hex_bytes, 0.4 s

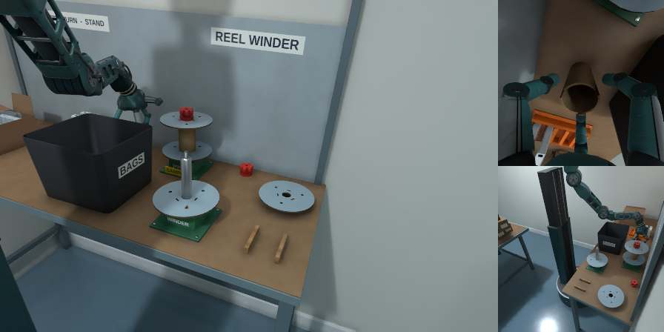R -381 415 990, 0 100 0, -43 0 -90, 76, tips 0 -47 153, 40 23 152, -40 23 153. Base. Camera 514, 4 46 89, 100 -8 0

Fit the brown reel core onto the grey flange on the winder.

8037FA802800800800A558008AE8007757AA8018987A6803800800800
